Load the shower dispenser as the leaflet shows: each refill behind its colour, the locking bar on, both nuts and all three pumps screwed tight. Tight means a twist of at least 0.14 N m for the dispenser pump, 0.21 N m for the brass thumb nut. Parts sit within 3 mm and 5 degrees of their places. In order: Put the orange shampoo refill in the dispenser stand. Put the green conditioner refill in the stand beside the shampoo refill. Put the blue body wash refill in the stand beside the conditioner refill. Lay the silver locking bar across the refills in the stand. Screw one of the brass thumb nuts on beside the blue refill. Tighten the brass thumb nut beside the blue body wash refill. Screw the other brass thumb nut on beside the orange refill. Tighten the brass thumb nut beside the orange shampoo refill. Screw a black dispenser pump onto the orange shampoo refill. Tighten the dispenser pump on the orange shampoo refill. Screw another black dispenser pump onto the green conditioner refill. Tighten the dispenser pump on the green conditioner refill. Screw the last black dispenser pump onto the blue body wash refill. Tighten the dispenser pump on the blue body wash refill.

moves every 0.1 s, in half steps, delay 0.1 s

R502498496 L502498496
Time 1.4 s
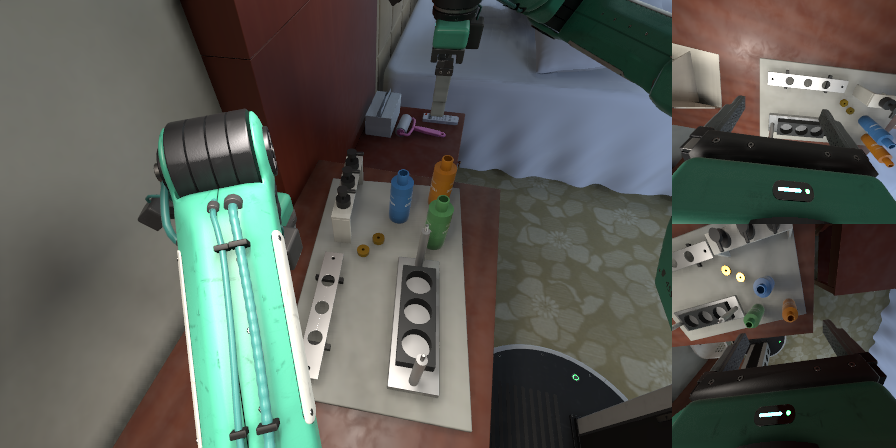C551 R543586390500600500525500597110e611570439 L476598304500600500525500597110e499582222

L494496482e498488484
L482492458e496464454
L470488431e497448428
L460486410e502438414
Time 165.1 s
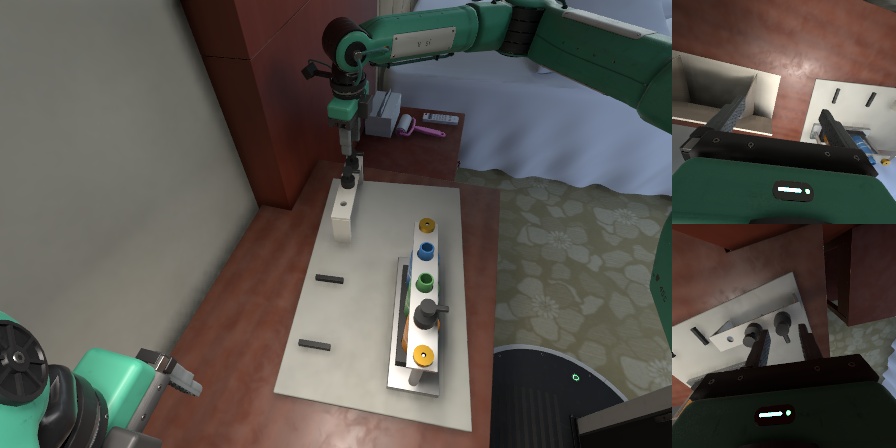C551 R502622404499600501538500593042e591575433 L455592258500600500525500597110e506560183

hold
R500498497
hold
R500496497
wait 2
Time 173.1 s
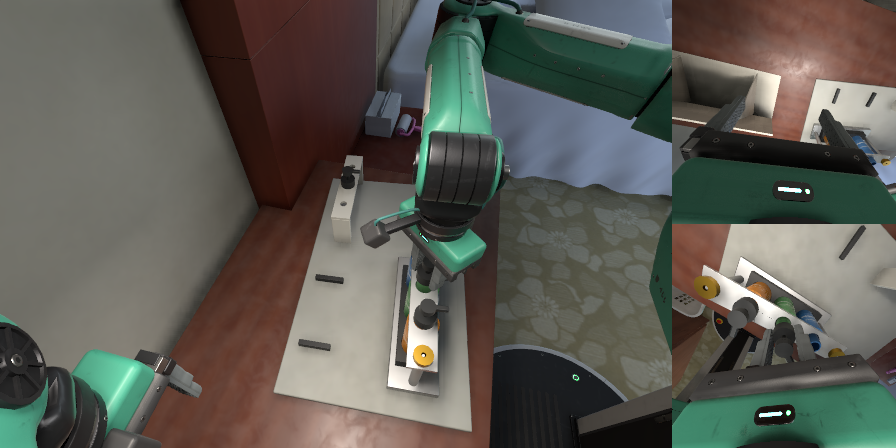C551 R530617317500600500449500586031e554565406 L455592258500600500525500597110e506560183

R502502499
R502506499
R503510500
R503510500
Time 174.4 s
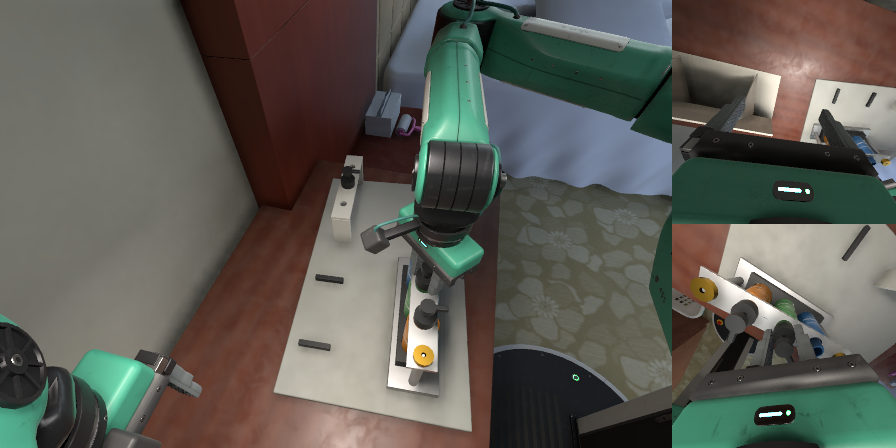C551 R530620317500600499449501586031e554567406 L455592258500600500525500597110e506560183

R501498502500508500500
R501500502500540500500
R502502499500572500500
R502504499500588500500
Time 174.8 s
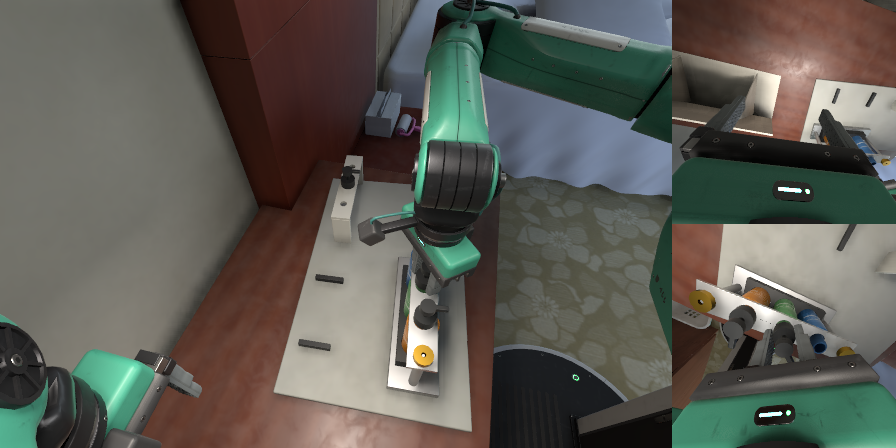C551 R529620317500600500476500597031e554567406 L455592258500600500525500597110e506560183

R503504500497592500500
R501504502497592500500
R503504500498592501500
R502502499500592500500
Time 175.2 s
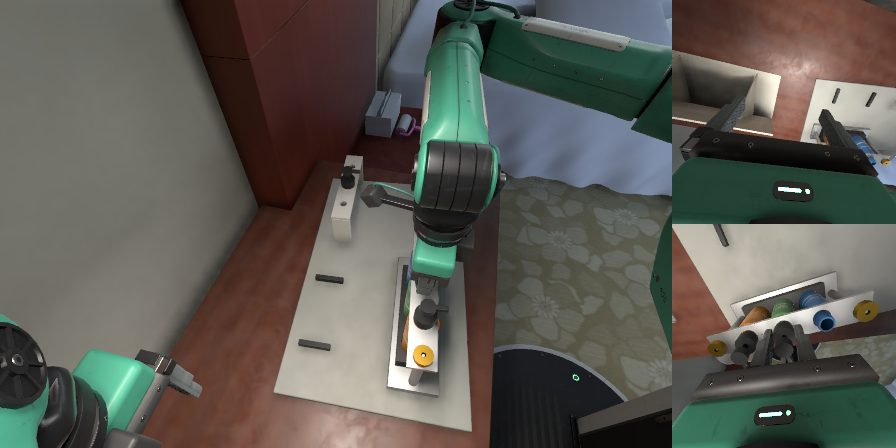C551 R529620317500600500545501589031e554567406 L455592258500600500525500597110e506560183

R502502499497590500500
R503502500498590501500
R503504500498592501500
R500504500498592501500
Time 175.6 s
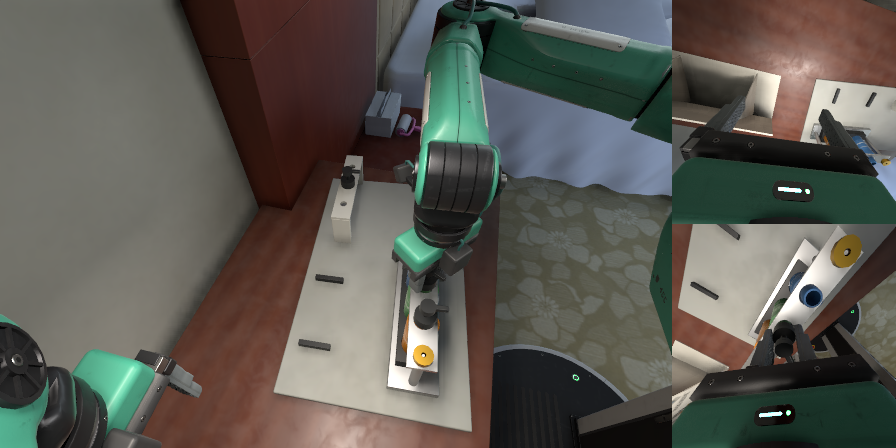C551 R529620317500600500592500540031e554567406 L455592258500600500525500597110e506560183

R500502500498592501500
R501502502498592501500
R501502502498592501500
R503502500498592501500
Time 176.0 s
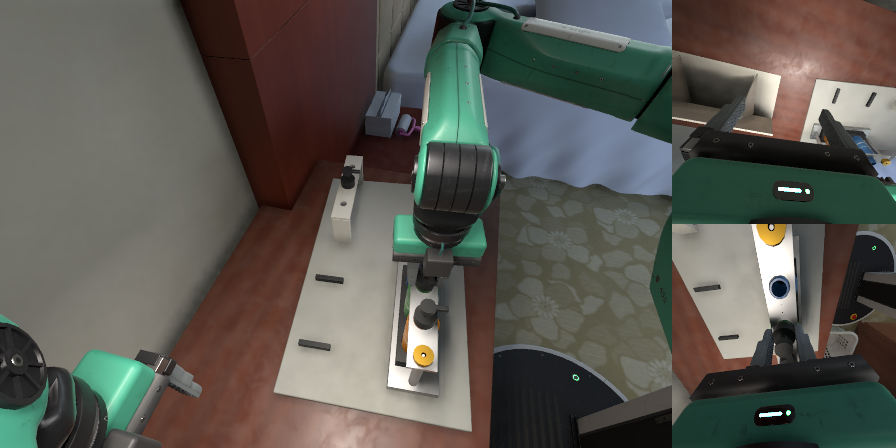C551 R529620317500600500596500471031e554567406 L455592258500600500525500597110e506560183

R502504499498592501500
R500502500498592501500
R501502502500592500500
R501502502500592500500
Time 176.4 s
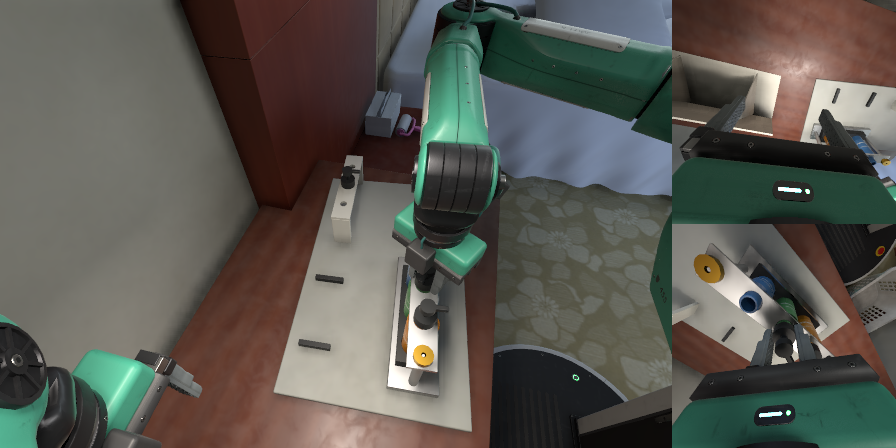C551 R529621317500600500554499416031e554567406 L455592258500600500525500597110e506560183

R501504502500592500500
R501504502500592500500
R501502502500592500500
R503502500500592500500
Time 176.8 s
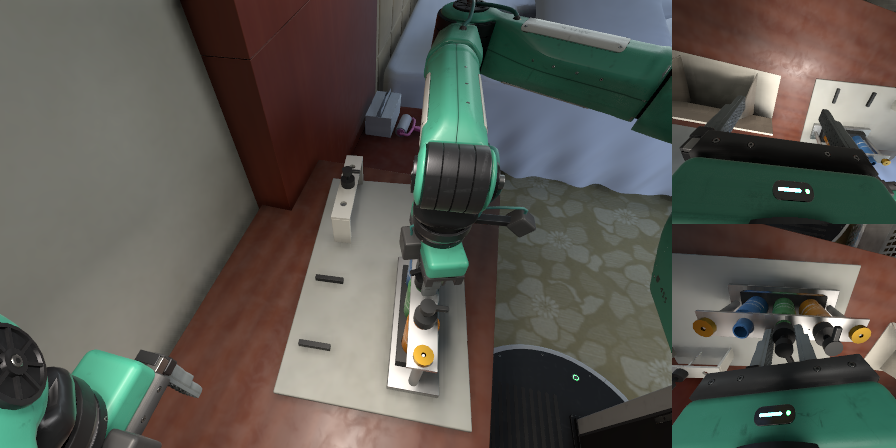C551 R529621317500600499488499401031e554567406 L455592258500600500525500597110e506560183

R503504500500592500500
R503504500500590500500
R501502502500590500500
R501502502500592500500
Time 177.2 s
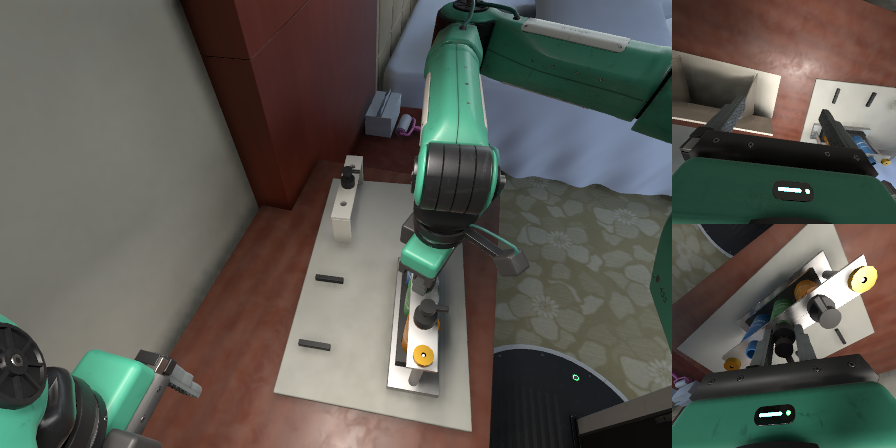C551 R529621317500600500427500432031e554567406 L455592258500600500525500597110e506560183

R501502502500592500500
R503502500500592500500
R503504500500584500500
R503504500498550501500
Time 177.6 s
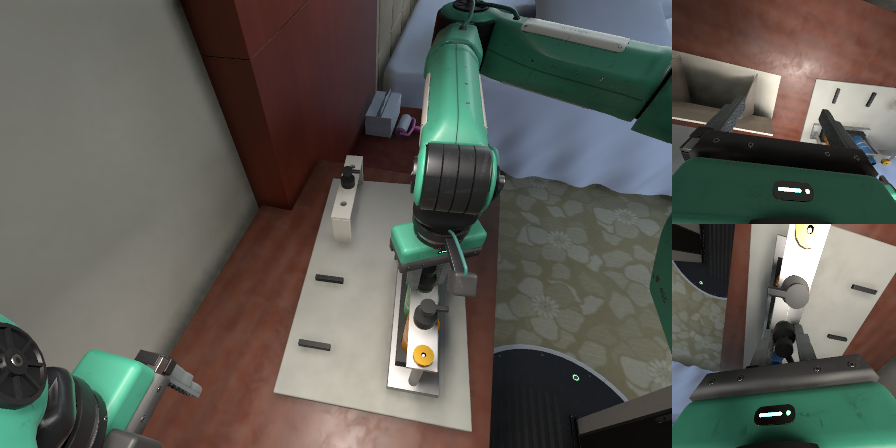C551 R529621317500600500400500493031e554567406 L455592258500600500525500597110e506560183

hold
hold
R500502500
R500500500
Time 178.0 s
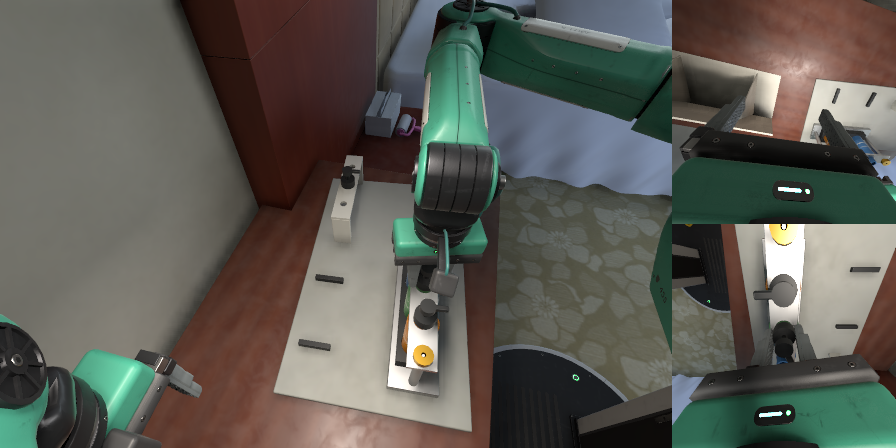C551 R529621317500600499400500500031e554567406 L455592258500600500525500597110e506560183

R503498500500500500511
hold
hold
hold
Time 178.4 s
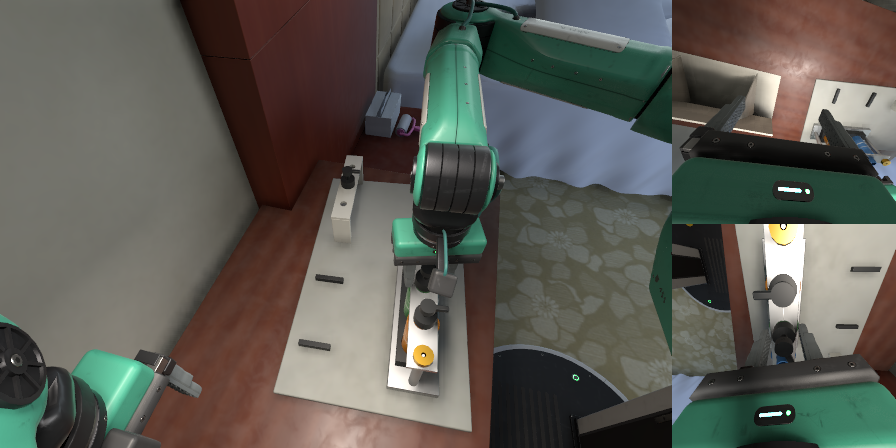C551 R529621317501600499400501500042e554567406 L455592258500600500525500597110e506560183

R501494502498494501500
R501472502500470500500
R503448500500440500500
R502440499500416500500
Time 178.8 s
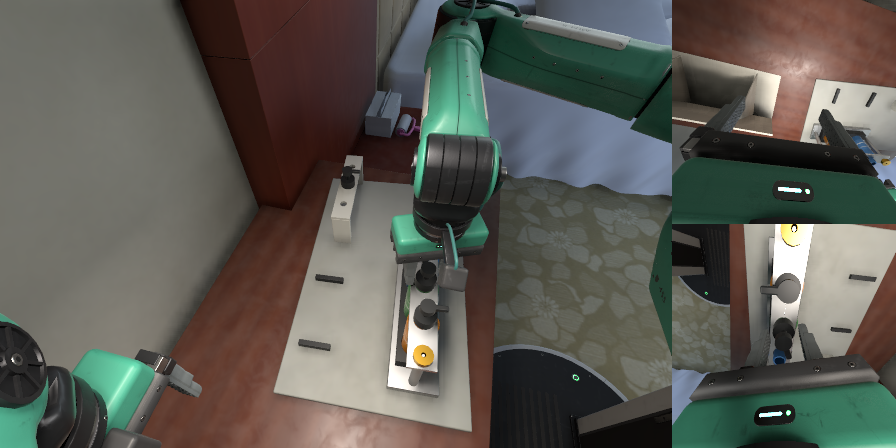C551 R529615317501600499403500476042e554565406 L455592258500600500525500597110e506560183

R503446500501400502500
R503466500501392502500
R503484500500390500500e498502497
R501494502500388500500e498508497
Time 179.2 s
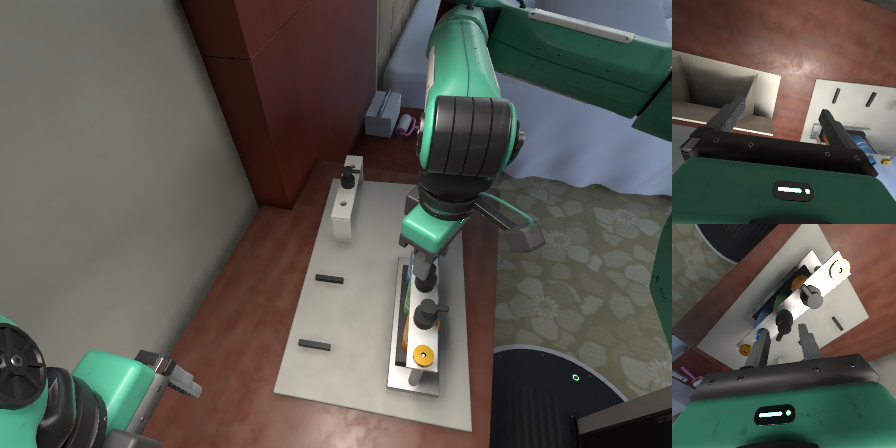C551 R529607317501600500449500414042e554563406 L455592258500600500525500597110e506560183

R501498502500386500500
R503500500500388500500
R503500500500388500500
R503498500498386501500
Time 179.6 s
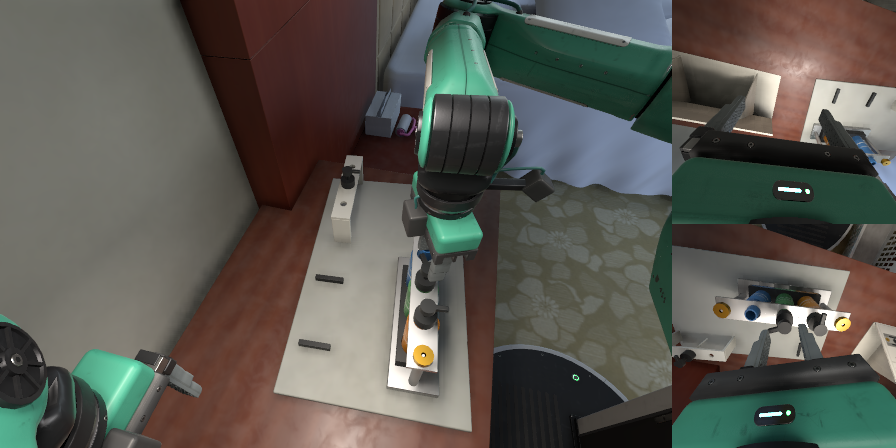C551 R529607317501600500533500406042e553566405 L455592258500600500525500597110e506560183

R503498500498388501500
R503500500500388500500
R503502500500388500500e498510497
R501514502500388500500
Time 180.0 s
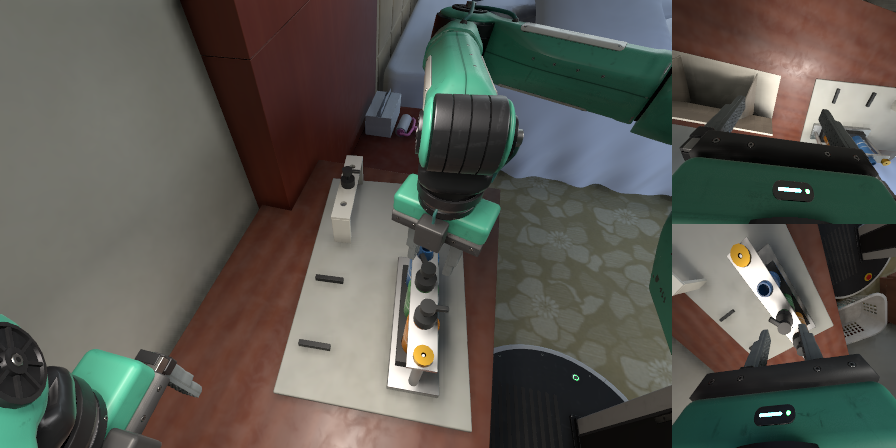C551 R529607317501600500593499464042e553569405 L455592258500600500525500597110e506560183

R501528502500392500500
R503544500500408500500
R502550499498428501500
R503542500498460501500
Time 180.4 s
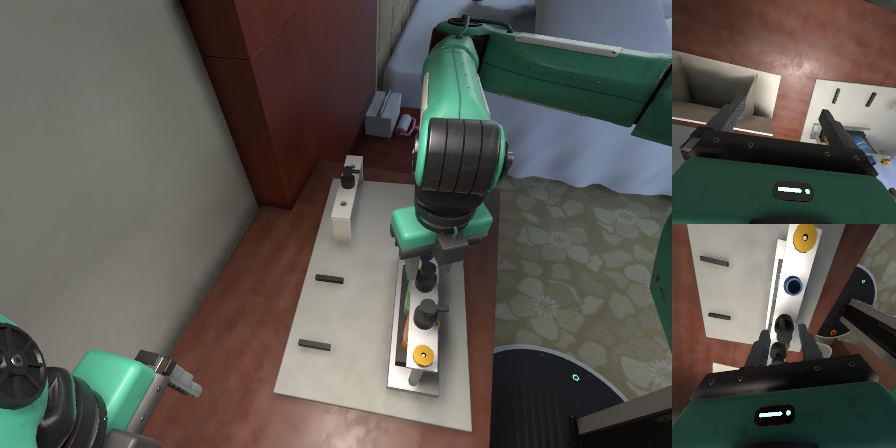C551 R529616317501600500595499533042e553576405 L455592258500600500525500597110e506560183

R503530500500488500500
R503516500501498502500
R503506500500500500460
R503502500500500500460
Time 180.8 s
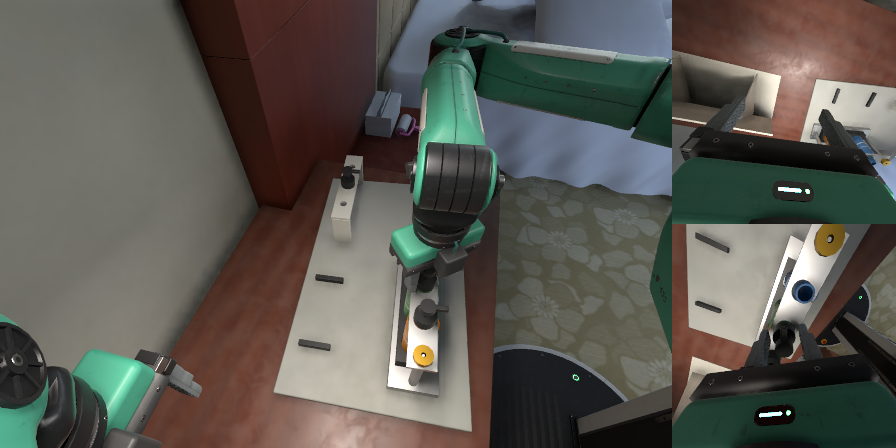C551 R529621317501600500592499538039e554578405 L455592258500600500525500597110e506560183

R503500500500500500461
hold
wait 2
R501500502500522500500
R501500502500560500500
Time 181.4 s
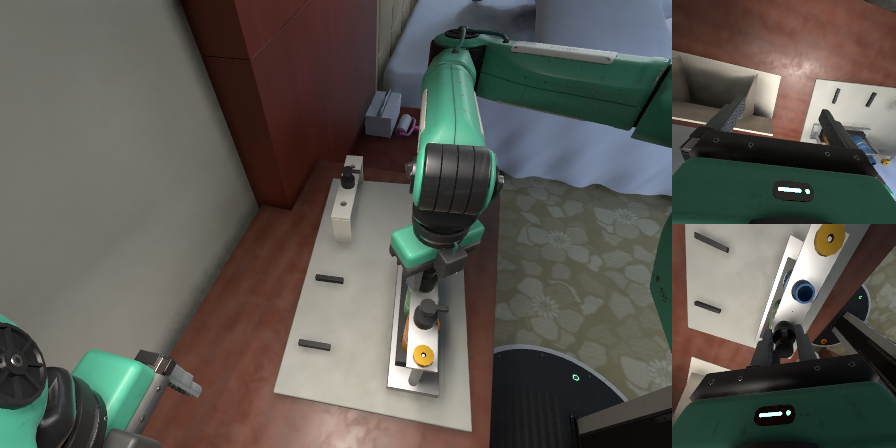C551 R529621317501600500593499536031e554578405 L455592258500600500525500597110e506560183

R502502499501584502500
R502502499501592502500
R501502502501594502500
R501502502501594502500
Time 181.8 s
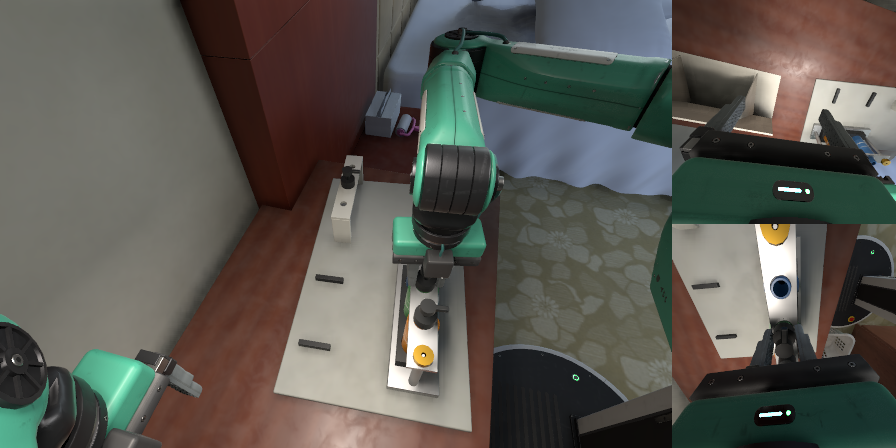C551 R529621317501600500597499474031e553579405 L455592258500600500525500597110e506560183

R501502502501592502500
R501502502501592502500
R500502503501594502500
R500502503503594500500
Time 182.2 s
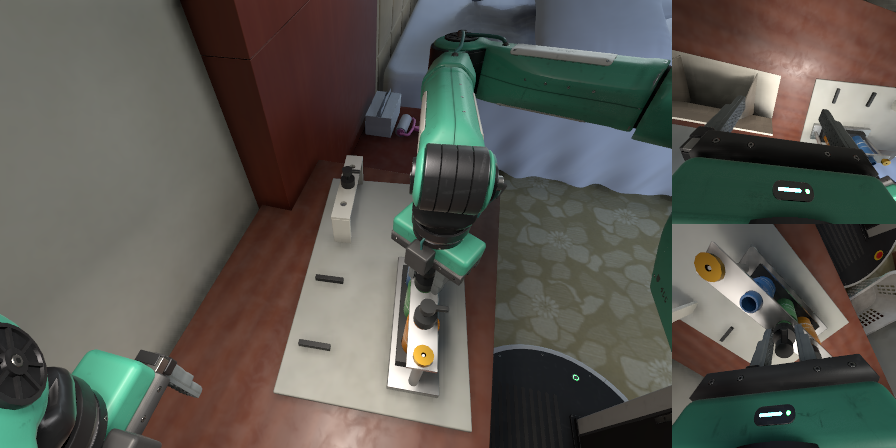C551 R530621317501600500556499417031e554580405 L455592258500600500525500597110e506560183

R500504503503594500500
R502504503503592500500
R502502503503592500500
R502502503503594500500
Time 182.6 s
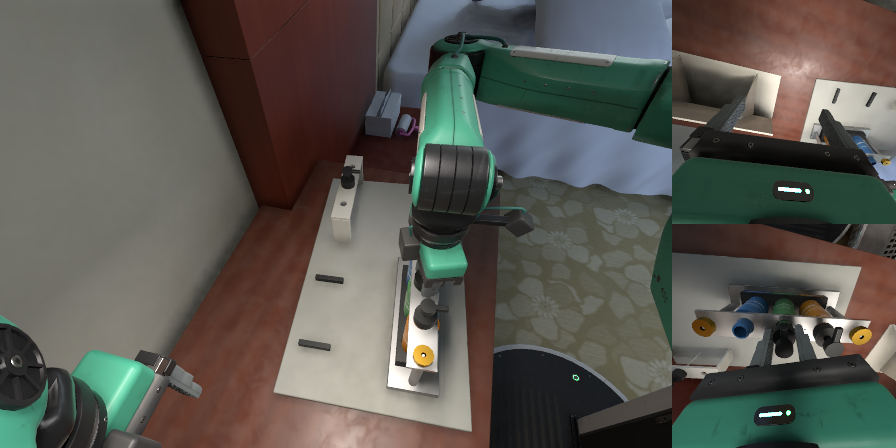C551 R529621317501600499489500401031e554581405 L455592258500600500525500597110e506560183

R502502503503594500500
R502504503503594500500
R502504503502594499500
R502502503502592499500
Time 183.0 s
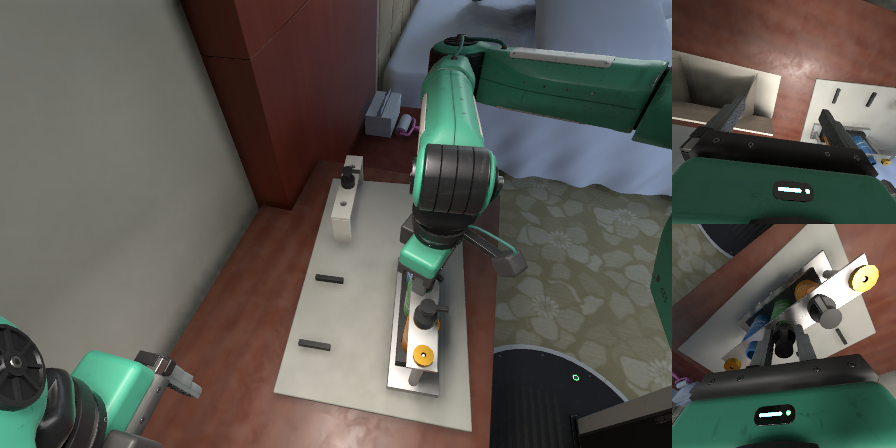C551 R529621317501600500426500433031e554582405 L455592258500600500525500597110e506560183

R502502503502592499500
R504502505502592499500
R504502505502566499500
R504502505502528499500
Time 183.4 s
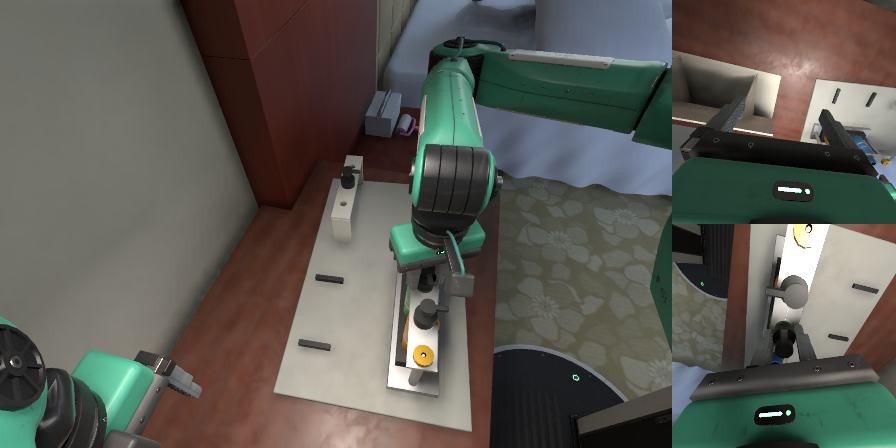C551 R529621317501600499400501494031e554583405 L455592258500600500525500597110e506560183

hold
hold
Re501488504
R505500504502498499511
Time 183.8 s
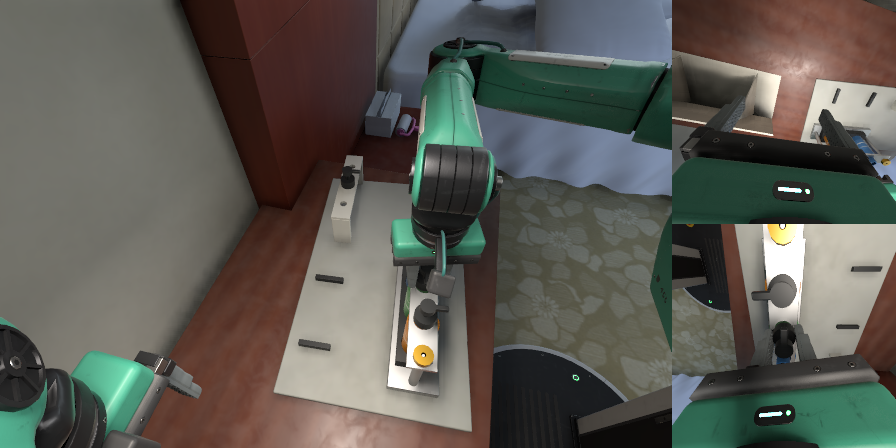C551 R529621317501600499400501500031e554581405 L455592258500600500525500597110e506560183

hold
R502498503500500500500
hold
R502494499500498500500
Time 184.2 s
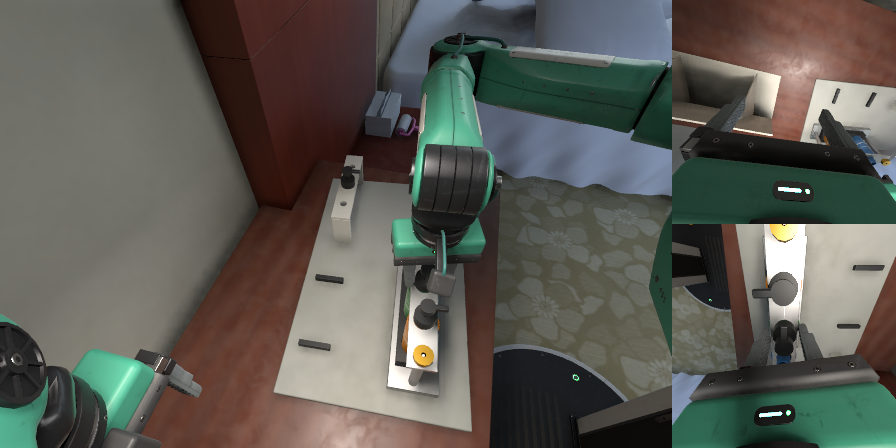C551 R530621317501600500400501500042e554581405 L455592258500600500525500597110e506560183

R502472499501486502500e495468496
R502448499501474502500e496432501
R503440498501464502500e496438501
R504446499500454500500e501446502
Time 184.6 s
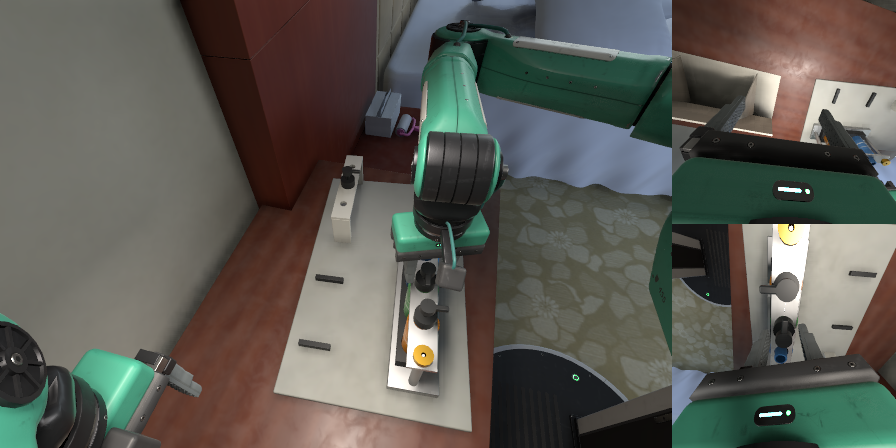C551 R529614317500600500401501486042e553570405 L455592258500600500525500597110e506560183

R503466500500430500500e503454500
R501484502500406500500e502478499
R501494502500396500500e499506498
R503498500500394500500
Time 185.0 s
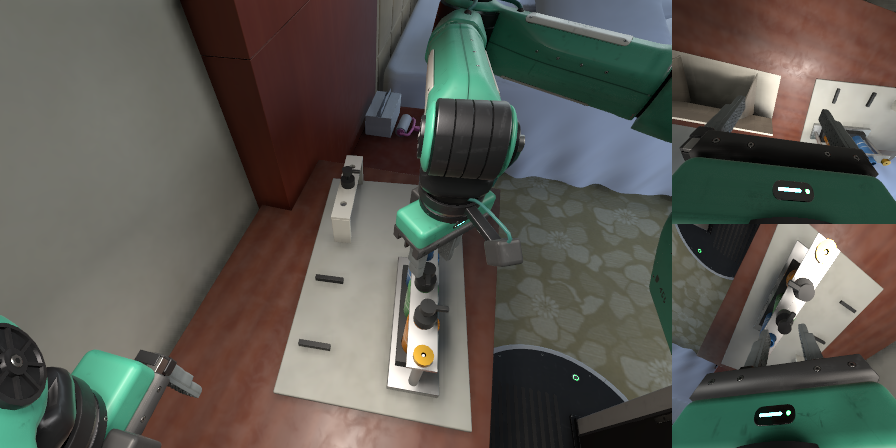C551 R529608317500600501425501433042e553565405 L455592258500600500525500597110e506560183

R503498500500394500500
R503498500500394500500
R503500500500394500500
R503500500498392501500
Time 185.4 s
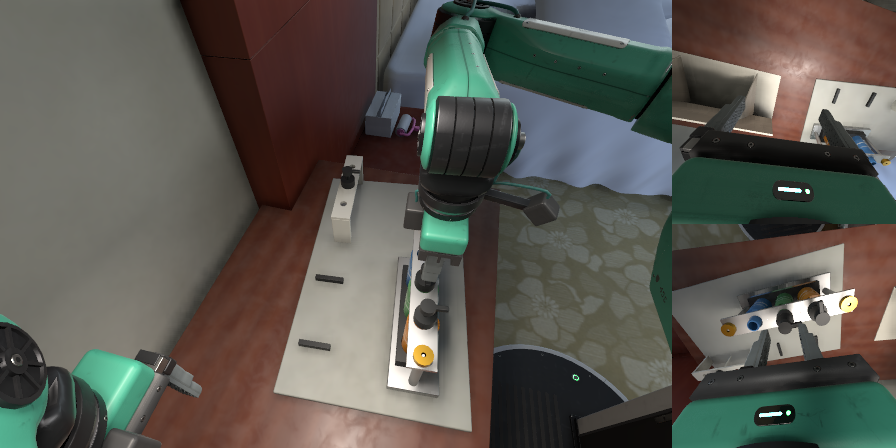C551 R530608317500600500497500400042e553568405 L455592258500600500525500597110e506560183

R503498500498392501500
R503498500500394500500e504488505
R502500499501394502500e504470502
R500498500501394502500
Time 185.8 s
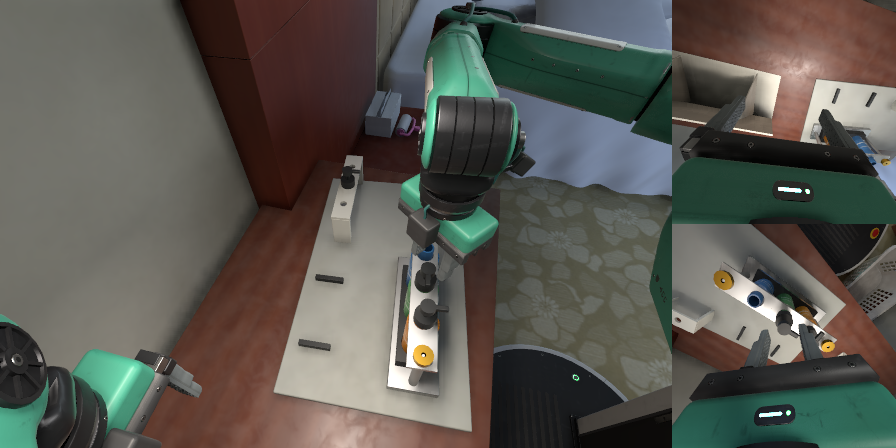C551 R530608317500600500571500430042e554566405 L455592258500600500525500597110e506560183

R503498500500394500500
R503498500499394498500
R504500502500394500500
R503498500500394500500
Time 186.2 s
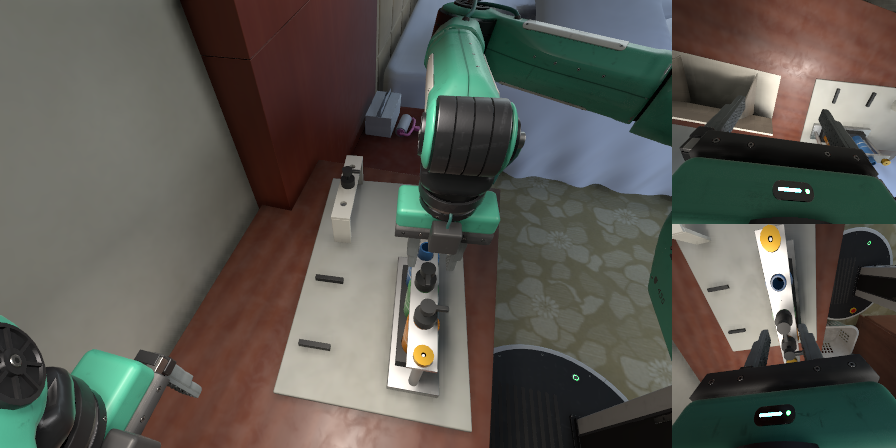C551 R529608317500600499600500504042e553568405 L455592258500600500525500597110e506561183

R503498500500394500500e498510497
R503498500500394500500e501496502
R503500500500394500500e505478506
R503500500500394500500
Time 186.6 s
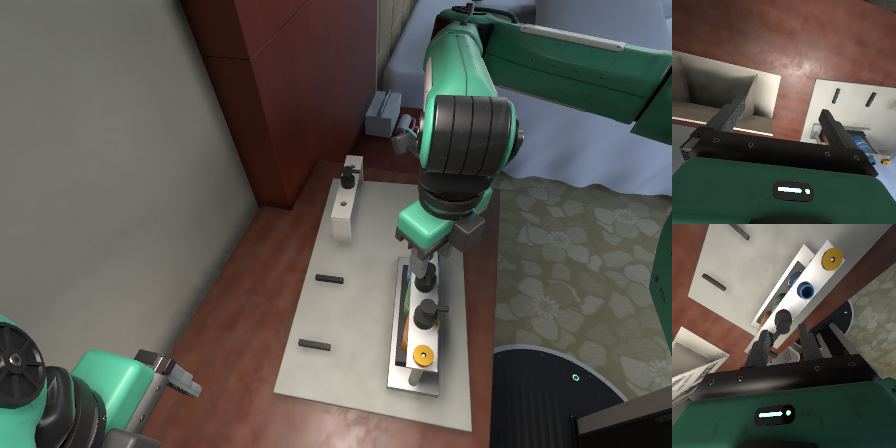C551 R530608317501600499566500575042e553567405 L455592258500600500525500597110e506560183

R501496502500394500500e499502498
R501498502500394500500
R502498499500394500500
R503500500500394500500
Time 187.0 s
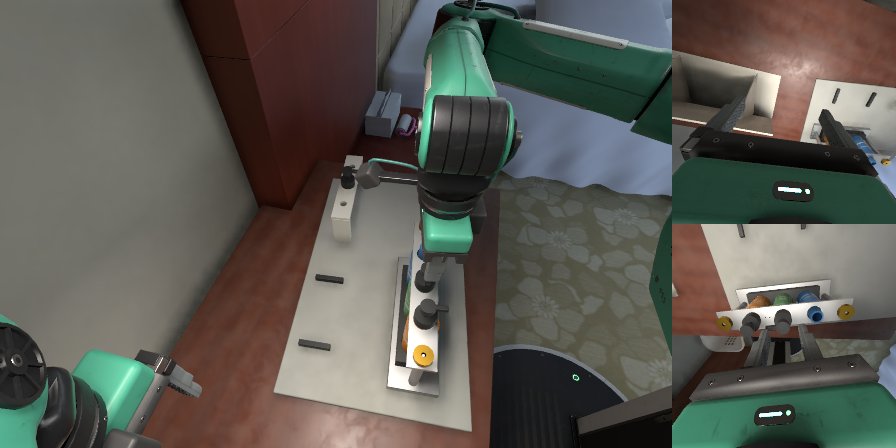C551 R530608317501600500490501600042e553569405 L455592258500600500525500597110e506560183

R503500500500392500500e498508497
R503502500500398500500
R503512500498420501500
R503528500498442501500
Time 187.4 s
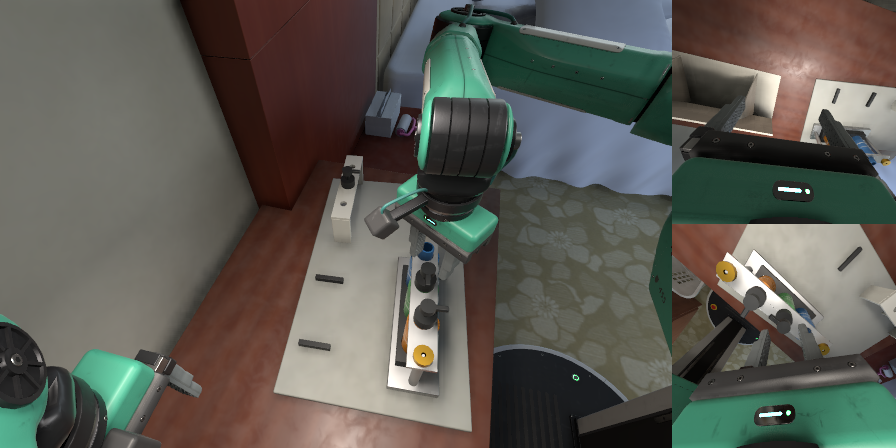C551 R530608317501600500423501564042e553571405 L455592258500600500525500597110e506560183

R501542502501458502500
R501550502501470502500
R503544500500484500500
R504530499
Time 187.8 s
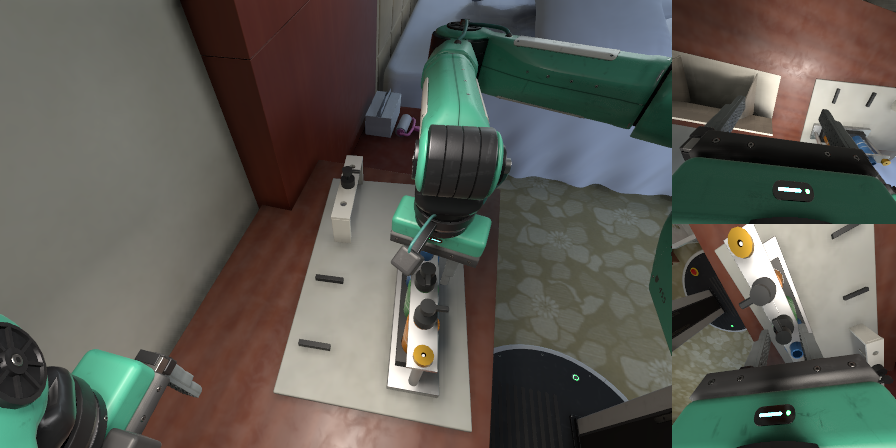C551 R530618317501600500408501539042e553577405 L455592258500600500525500597110e506560183

R503516500
R503506500500500500460
R503500500500500500460
R500498500500500500466
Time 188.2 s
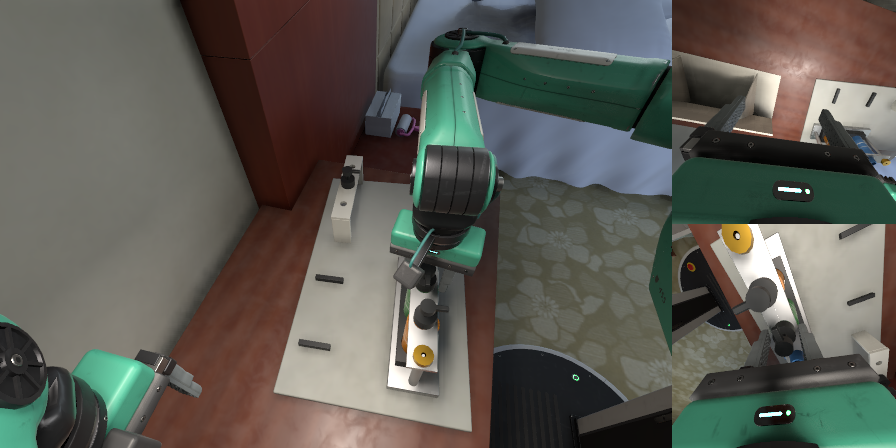C551 R530621317501600500408501538031e554579405 L455592258500600500525500597110e506560183

hold
R503498500
hold
hold
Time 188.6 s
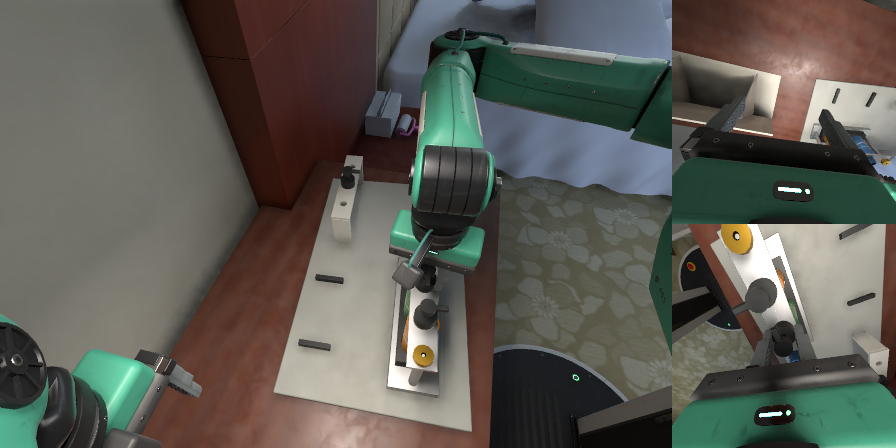C551 R530621317501600500408501538031e554579405 L455592258500600500525500597110e506560183

R503500500501506502500
R503500500501540502500
R503502500501576502500
R502504499501590502500
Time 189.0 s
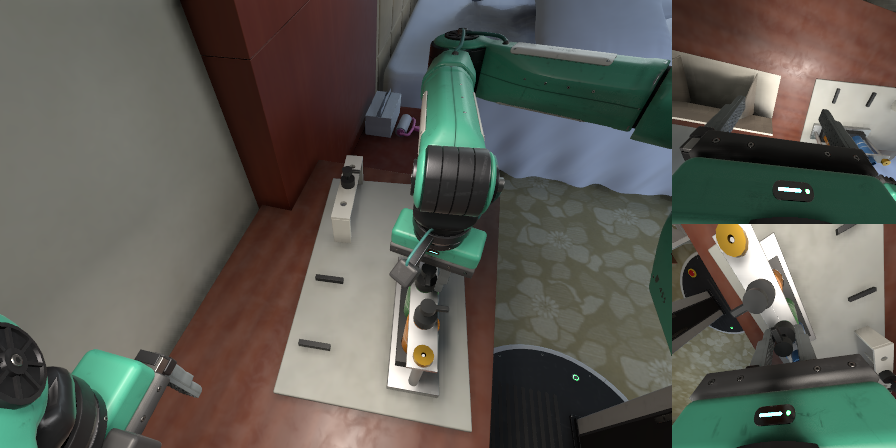C551 R530621317501600500418501557031e554579405 L455592258500600500525500597110e506560183

R502504499501594502500
R503502500501594502500
R501502502501594502500
R501502502502594499500
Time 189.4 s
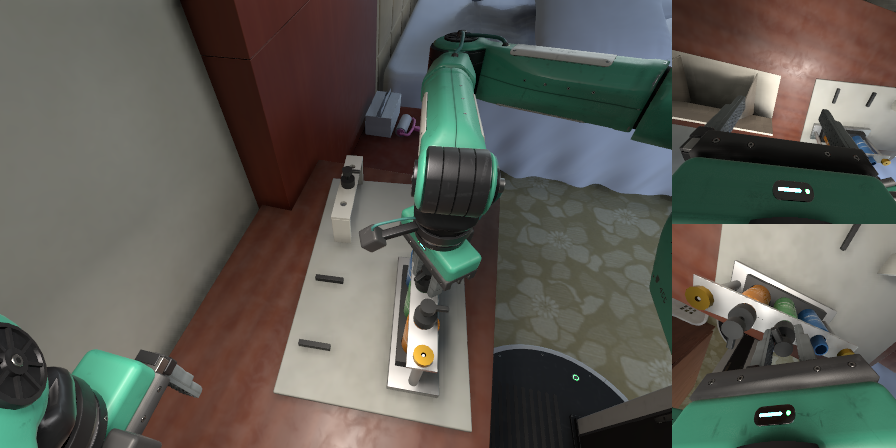C551 R530621316501600500475500597031e553580405 L455592258500600500525500597110e506560183

R501502502503594500500
R503504500503594500500
R503504500503594500500
R503502500503592498500
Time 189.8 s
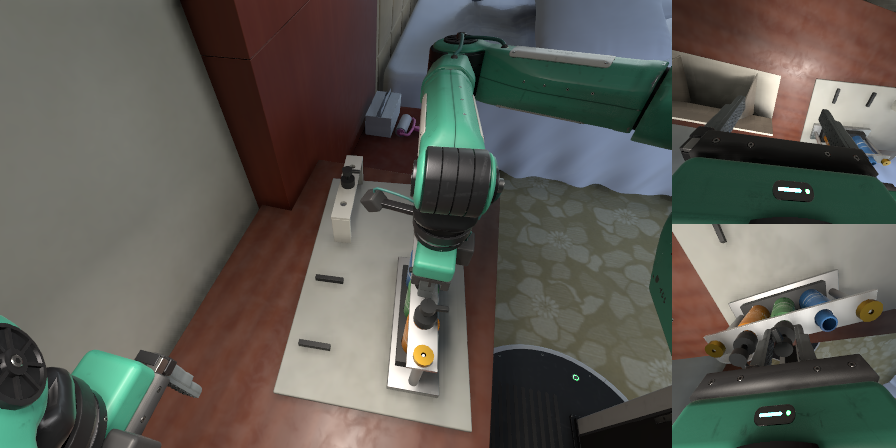C551 R530622316501600500545500589031e553581405 L455592258500600500525500597110e506560183

R501504502503592498500
R501504502503594500500
R503502500503594500500
R501502502502594499500
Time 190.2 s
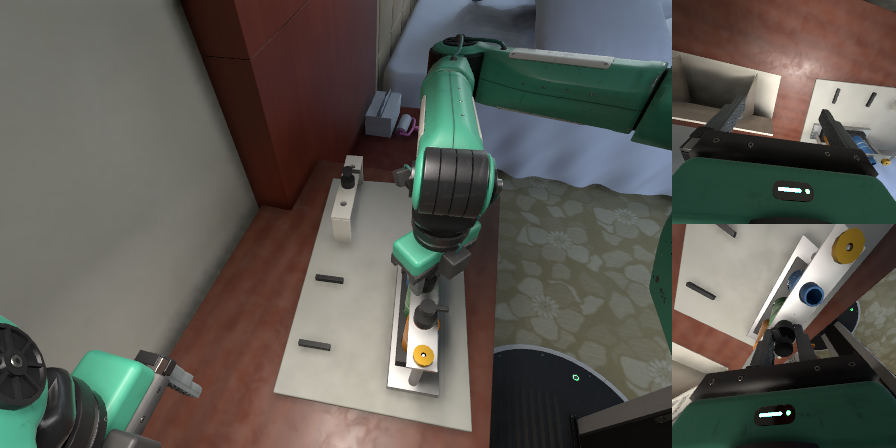C551 R530622316501600500592499539031e553581404 L455592258500600500525500597110e506560183

R501504502502594499500
R501504502502594499500
R503502500502592499500
R503502500502592499500
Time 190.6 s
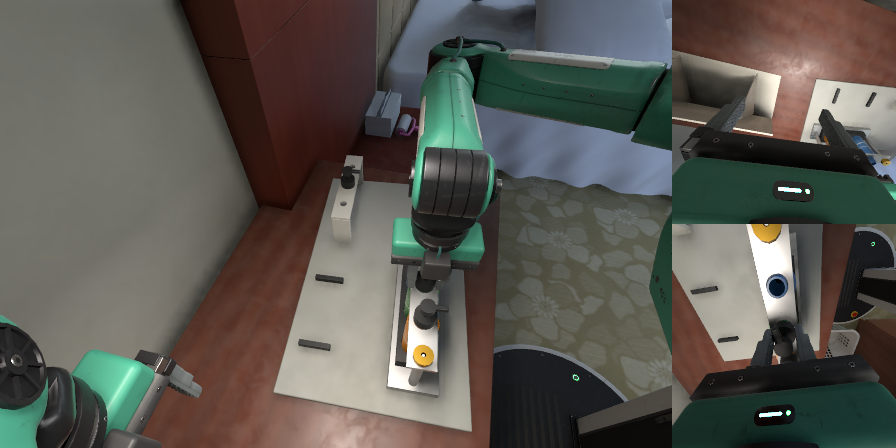C551 R529622316501600499595499468031e553582404 L455592258500600500525500597110e506560183

R504502502502594499500
R504502502500594497500
R504502502500592497500
R503504500502586499500
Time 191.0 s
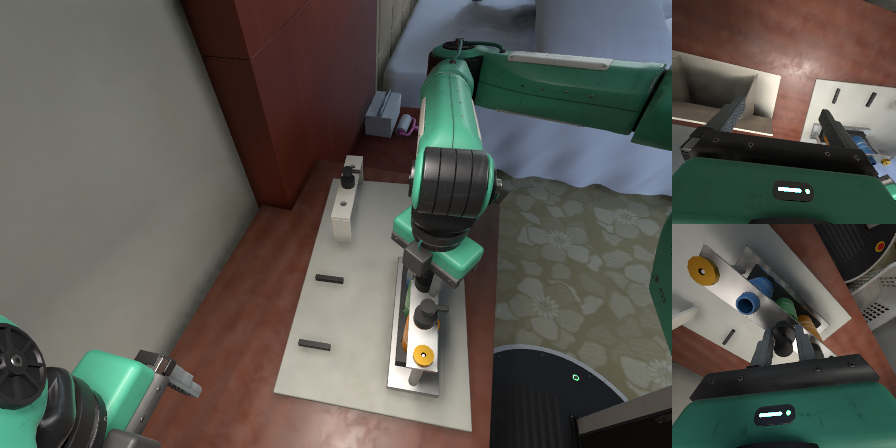C551 R529622316501600499551499414031e553583404 L455592258500600500525500597110e506560183

R503504500502554499500
R503502500499520498500
hold
hold
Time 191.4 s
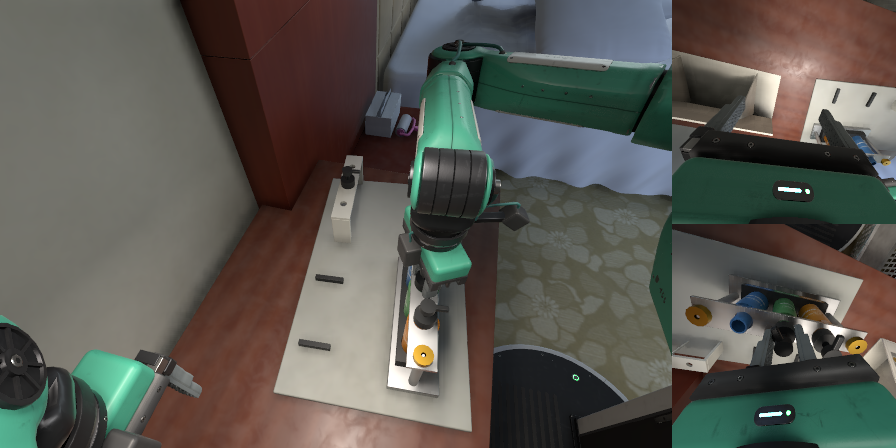C551 R529622317501600500520499402031e553583404 L455592258500600500525500597110e506560183

R504504499
R504508499499504498500
R503510500499512498500
R503512500499526498500
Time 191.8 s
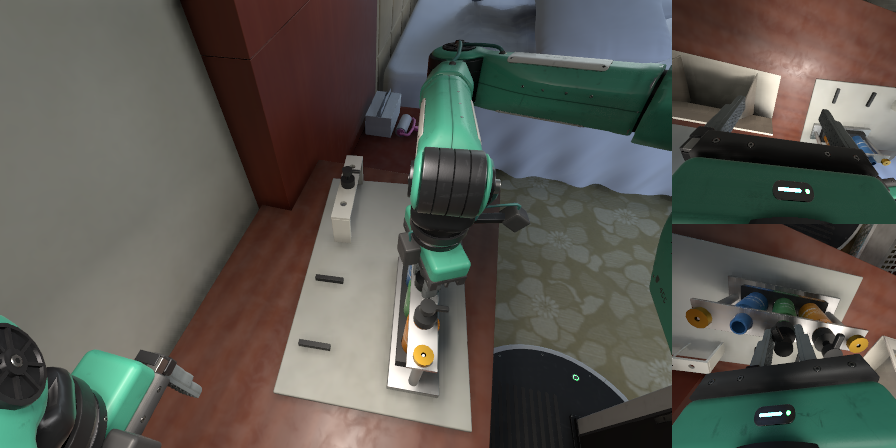C551 R529622316501600500516500401031e553584404 L455592258500600500525500597110e506560183

R504512502499540498500
R504514502500546500500
R504514502502548499500
R504512502500548497500
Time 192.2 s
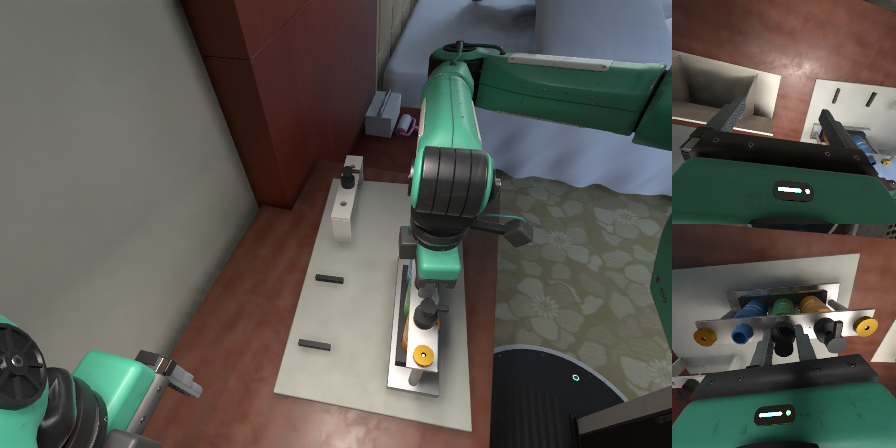C551 R529622317501600500483500401031e554584404 L455592258500600500525500597110e506560183

R503512500499544498500
R503512500500528500500
hold
hold
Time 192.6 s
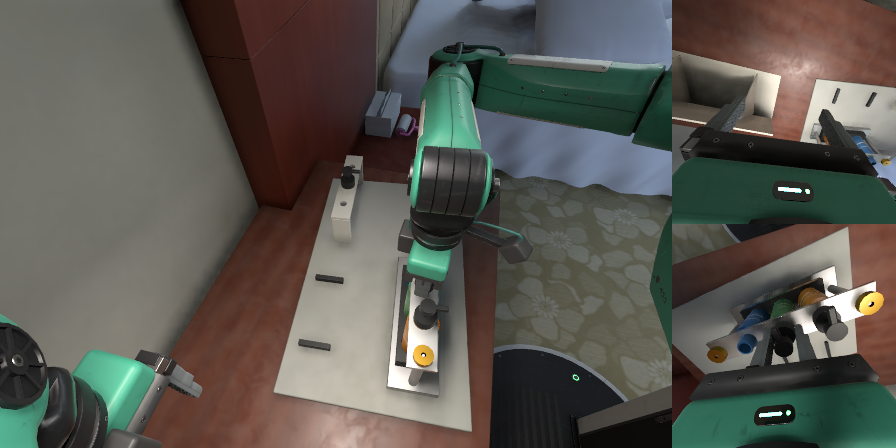C551 R529622317501600499463500407031e554585404 L455592258500600500525500597110e506560183

R503506500e500492500
R503500500500500500511e501484504
R503498500e501486504
R503496500500500500500e500496500
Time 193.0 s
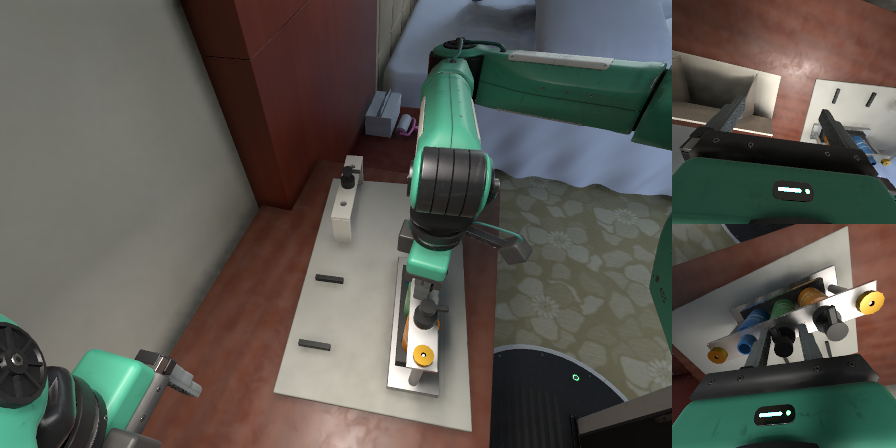C551 R529622317501600499463500407042e554582405 L454592258500600500525500597110e506560183

hold
R503494500
R503474500e498458504
R501448502500498500500e497436502
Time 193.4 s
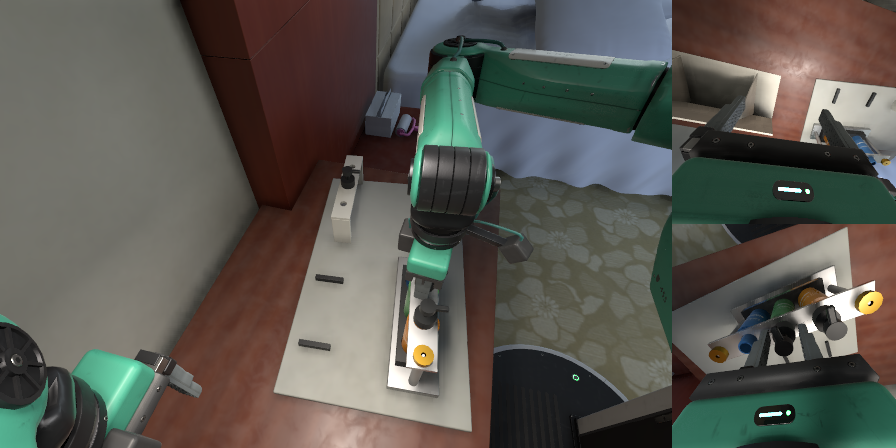C551 R529620317502600499463500407042e554578405 L455592258500600500525500597110e506560183

R499426508500490500500e500444503
R494422519500476500500e509436509
R486452539500454500500e524450527
R480484554498434501500e532488534
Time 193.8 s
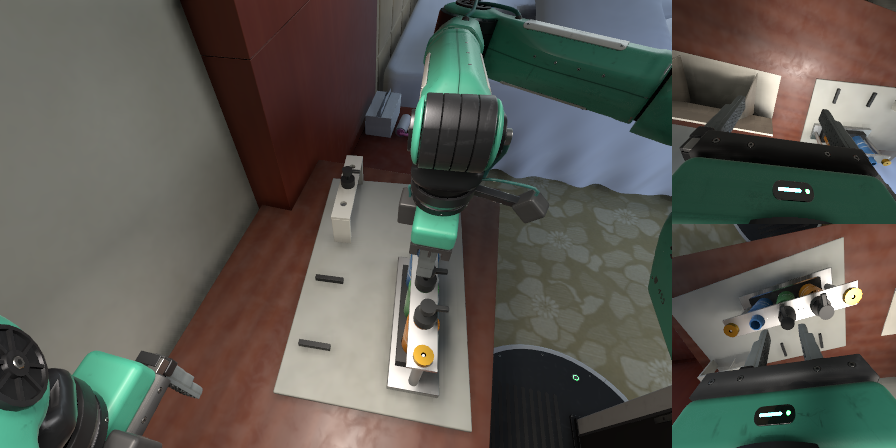C551 R527606321501600500482500402042e556565408 L455592258500600500525500597110e506560183

R478504562498426501500e534516537
R478510562500424500500e533520533
R477510561501424502500e532516531 Le498502504
R477510561501424502500
